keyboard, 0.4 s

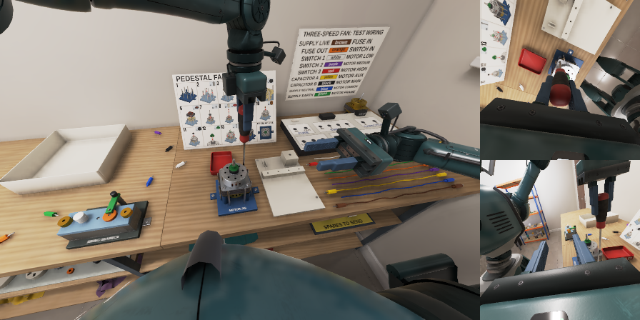R 163 233 247, -99 0 -16, -16 0 99, 48. L 11 216 352, 1 100 0, 33 -1 -94, 29. Base. Head -10 45. Camera 473, 0 71 71, 100 0 0

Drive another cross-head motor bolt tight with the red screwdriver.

L> d1 f6 s1 e21 x29
